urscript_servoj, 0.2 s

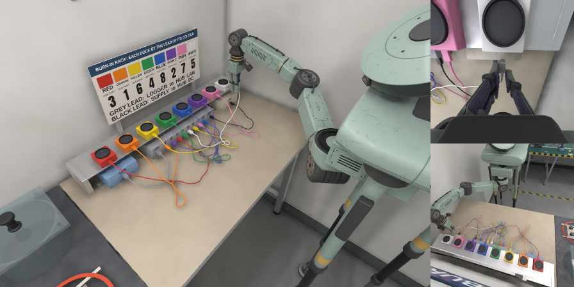R joints 54 106 -81 55 99 -106 2, 803 -266 961, -1 1 -100, 3 -100 -1, 11. Torso joints 579. Base. Camera 150 638 1582, 49 -56 -67, -76 -66 -1
servoj([0.9384, 1.8507, -1.4181, 0.9650, 1.7295, -1.8566, 0.0405])
rq_move(231)
set_torso([0.579])
set_base([0.000, 0.000, 0.0000])

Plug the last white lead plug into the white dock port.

servoj([0.9146, 1.8508, -1.4231, 0.9330, 1.7172, -1.8525, 0.0282])
rq_move(242)
set_base([0.000, 0.000, 0.0001])
